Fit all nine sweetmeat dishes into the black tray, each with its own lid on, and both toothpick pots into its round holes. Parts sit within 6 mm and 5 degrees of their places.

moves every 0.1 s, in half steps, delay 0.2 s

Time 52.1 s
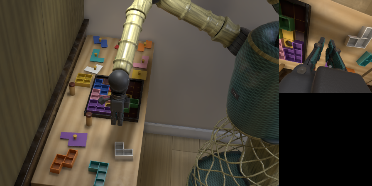C541 R493809545500600501488501401015e526702653

R465498385e493528390
R465502387500502500500e497532390
R467504391e501538394
R472510405
R476514425
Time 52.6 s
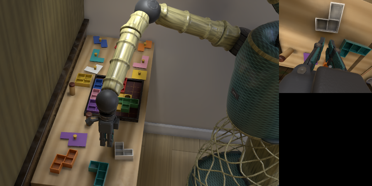C541 R483809513501600501486501401015e522710622

R485514452
R491512476
hold
R496502500498500502500
hold
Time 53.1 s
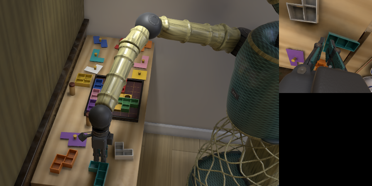C541 R479812499501600501486501401015e523718603

R500500502
hold
hold
hold
hold
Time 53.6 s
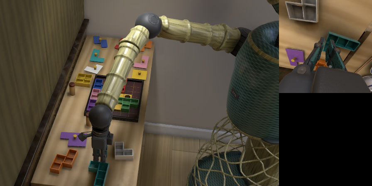C541 R478812499500600500486500401015e523718604

R500508500500502500500
R498518500
R498526498500502500500
R498528498
R500524498e496518502
R500516500
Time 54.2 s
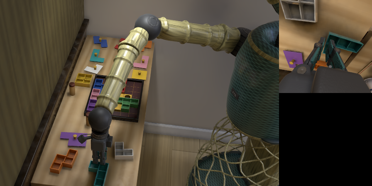C541 R478817499500600500485500401015e523720603

R500508500
R500504500
R502502500500500500485
hold
hold
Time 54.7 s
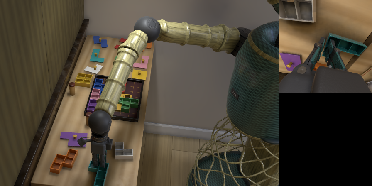C541 R478820499500600500485500401015e522723603

hold
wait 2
R500492500
R500482500500502500500
R504466508498506500500
R511452520498510500500
